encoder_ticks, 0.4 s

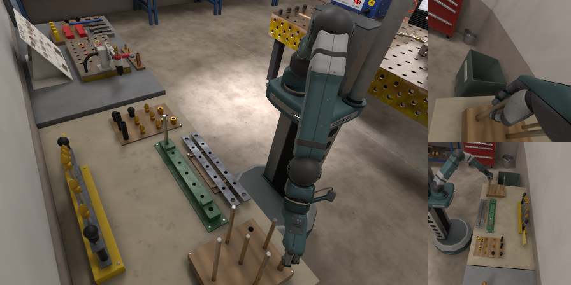R joints -43 44 96 4 0, 512 446 137, 0 0 -100, 73 69 0, 9, tips 15 34 125, 24 58 125, 7 58 126. Torso joints 628. Base. Camera 881 586 837, -43 -59 -69, -83 55 5
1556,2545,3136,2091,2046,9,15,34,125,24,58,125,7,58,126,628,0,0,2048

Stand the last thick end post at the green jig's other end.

1556,2518,3136,2118,2046,0,16,44,122,23,54,124,6,52,123,628,0,0,2048
